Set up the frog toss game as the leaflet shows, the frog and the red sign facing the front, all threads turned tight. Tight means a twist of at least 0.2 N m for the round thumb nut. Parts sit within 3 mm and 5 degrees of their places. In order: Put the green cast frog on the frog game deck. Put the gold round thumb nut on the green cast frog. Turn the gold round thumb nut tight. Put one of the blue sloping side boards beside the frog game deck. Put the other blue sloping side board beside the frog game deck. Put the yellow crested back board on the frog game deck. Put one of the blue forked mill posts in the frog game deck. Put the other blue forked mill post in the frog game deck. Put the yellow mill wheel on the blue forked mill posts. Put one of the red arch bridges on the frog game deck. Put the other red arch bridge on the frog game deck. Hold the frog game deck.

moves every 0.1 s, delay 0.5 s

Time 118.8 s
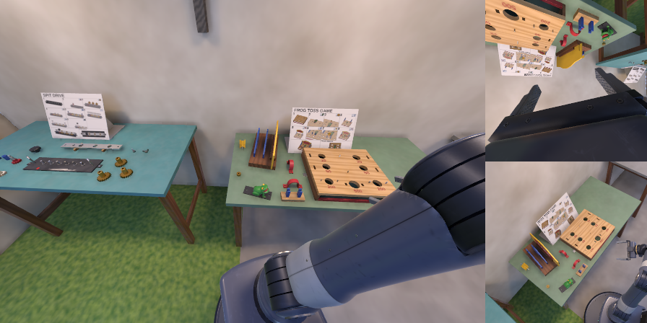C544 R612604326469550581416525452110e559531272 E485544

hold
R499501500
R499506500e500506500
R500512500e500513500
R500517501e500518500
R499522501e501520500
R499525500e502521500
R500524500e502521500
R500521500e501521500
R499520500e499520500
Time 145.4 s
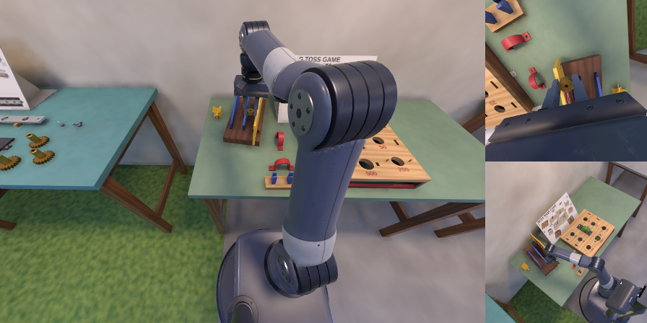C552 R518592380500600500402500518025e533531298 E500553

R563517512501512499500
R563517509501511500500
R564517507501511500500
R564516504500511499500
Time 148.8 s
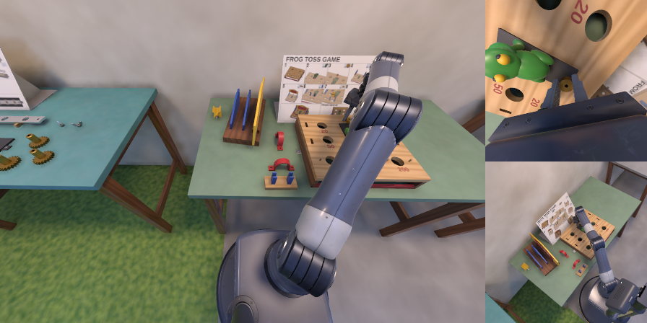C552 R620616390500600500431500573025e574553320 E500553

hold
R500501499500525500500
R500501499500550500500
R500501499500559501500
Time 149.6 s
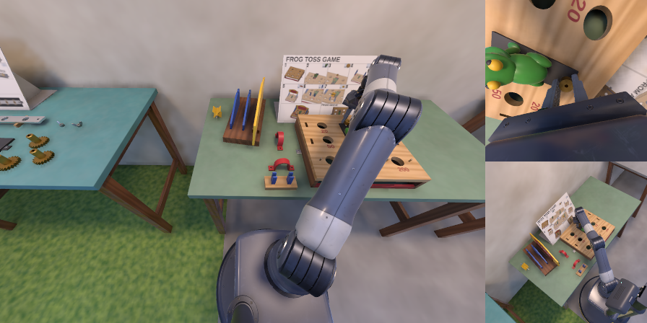C552 R620618391500600500452500588025e574553320 E500553

R500501498500560500500
R499501497500560500500
R499501497500560501500
R499501497500559501500
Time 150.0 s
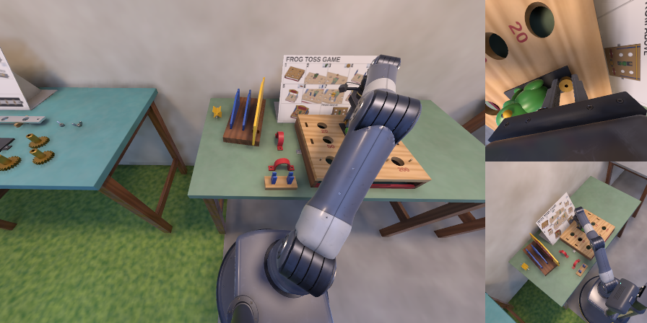C552 R620618391500600500536500593025e574554320 E500553

R499501497500559501500
R498501497500559501500
R498501497500559501500
R498501497500559501500
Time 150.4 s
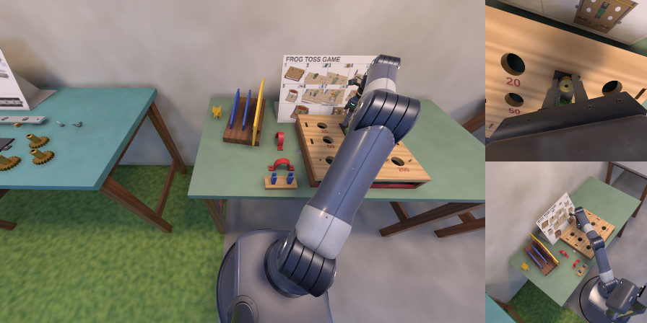C552 R620618391501600500596499529025e574554320 E500553

R498501497500559502500
R497501497500559502500
R497501498500559502500
R497501498500559501500
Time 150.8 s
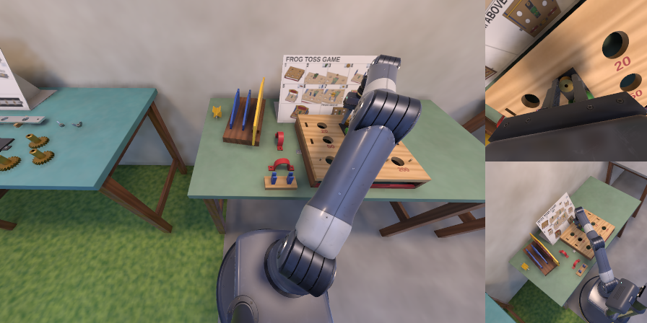C552 R620618391501600500583499445025e574553320 E500553

R497501498501560501500
R497501499501559501500
R497501499501559501500
R497501499501559501500
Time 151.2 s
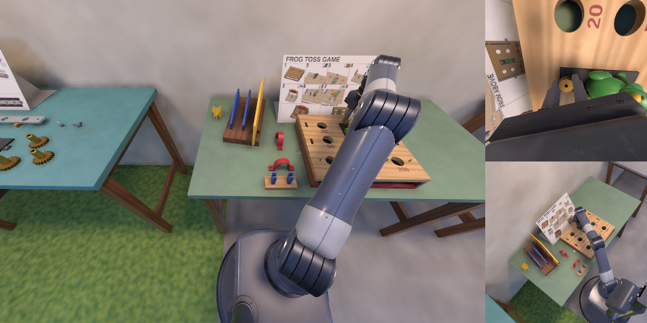C552 R620618391501600500510500400025e574554320 E500553

R498501499501558501500
R498501499501551501500
R498501500501542501500
R498501500500531501500
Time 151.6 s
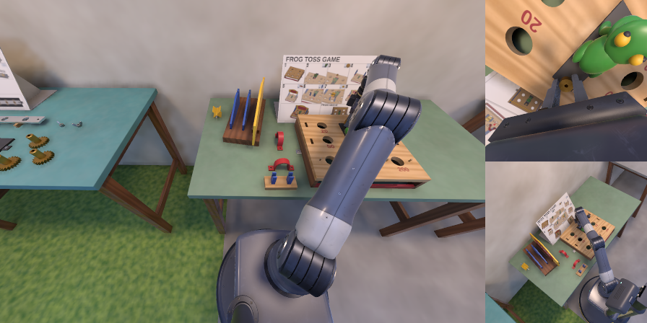C552 R620619391501600500429500430025e574554320 E500553

R498501500500520501510
R498501500500510501509
hold
R500500499500501500500
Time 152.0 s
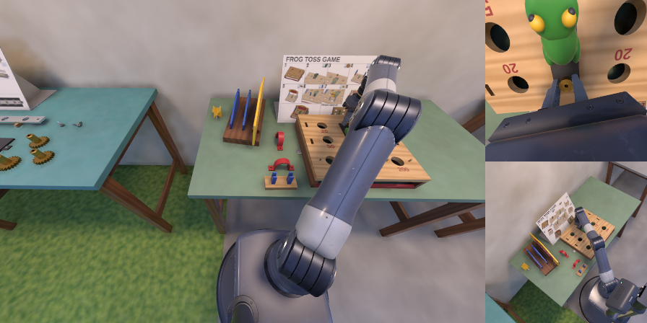C552 R620619390501600500400501503025e574553320 E500553

R500500499501496500500
R500499499501475500500
R500498499500454499500
R500499499500444499500
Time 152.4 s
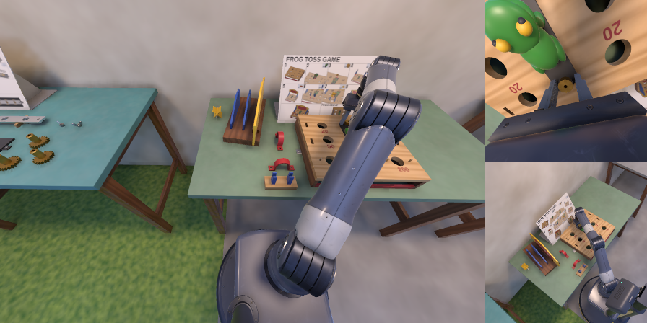C552 R620619391500600500404500528035e574554320 E500553

R499499499500441500500
R500499499500442500500
R500499499500442500500
R500500499500441499500
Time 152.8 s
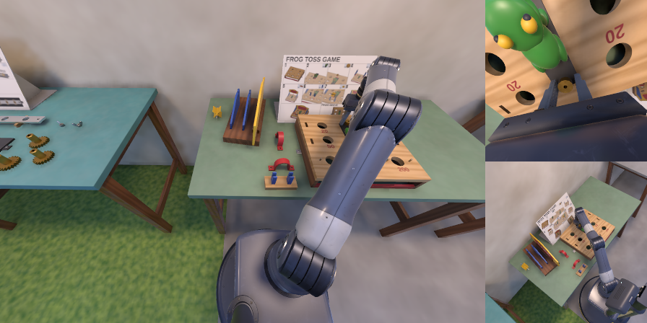C552 R620619391500600500400500503034e574553320 E500553

R500500499500442499500
R499499499500441500500
R499499499500442500500
R500499499500441500500
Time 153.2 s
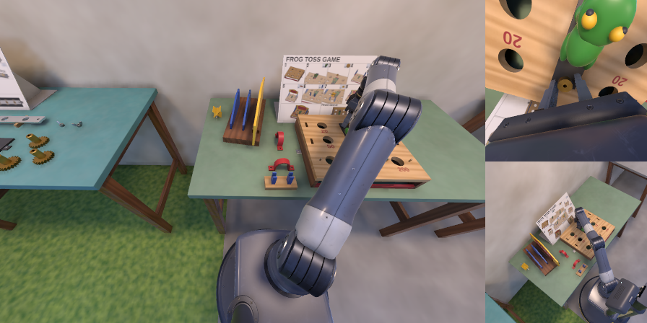C552 R620619391500600500434500425034e574553320 E500553

R500499500500442500500
R500499500500442499500
R500499499500442499500
R500499499500441500500
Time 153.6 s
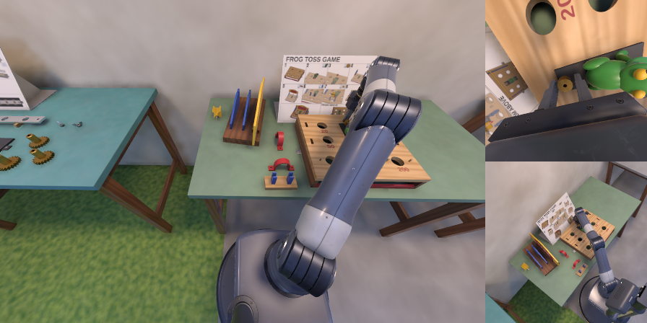C552 R620619390500600500517500401034e574553320 E500553

R500499499500441500500
R499500499500442499500
R499499499500441499500
R500499499500442500500
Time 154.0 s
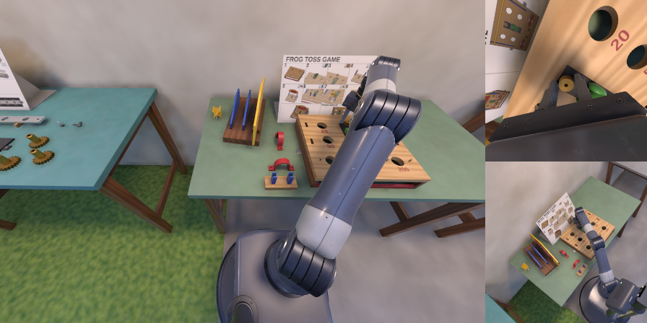C552 R620619391500600500586500450034e574553320 E500553

R500499499500442500500
R500500499500441499500
R500499499500442499500
R500499499500442500500
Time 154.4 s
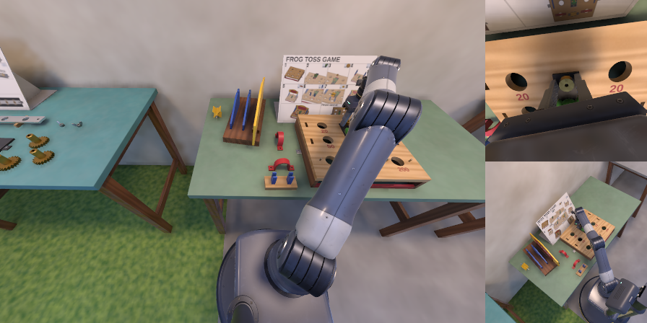C552 R620619391500600500593500536034e574553320 E500553

R499499500500442500500
R499499500500442500500
R500499499500446500466
R500500499501466500500
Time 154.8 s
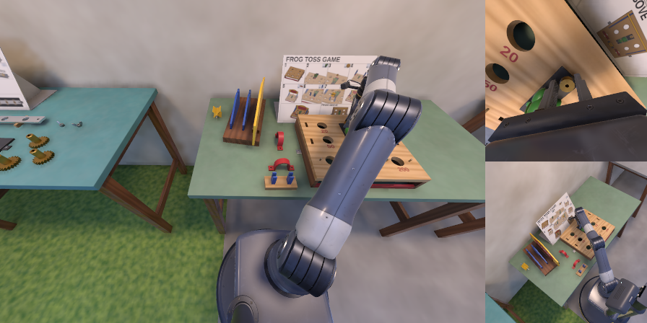C552 R620619390500600500531500595034e574553320 E500553

R500500499501489500500
hold
R499499499500500500500
hold
